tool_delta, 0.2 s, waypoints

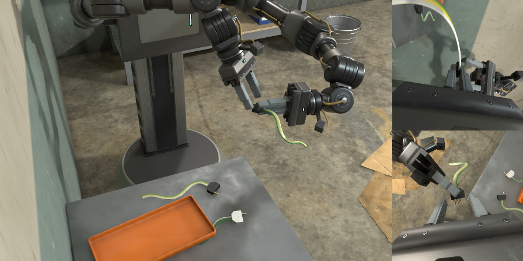R 134 632 893, 42 87 -26, -47 -4 -88, 52. L 158 654 884, -98 -2 -17, 2 -100 3, 9. Camera 809, -1 64 77, 100 2 0

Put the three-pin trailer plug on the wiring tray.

R500500511500500500500 L500500500500500500491
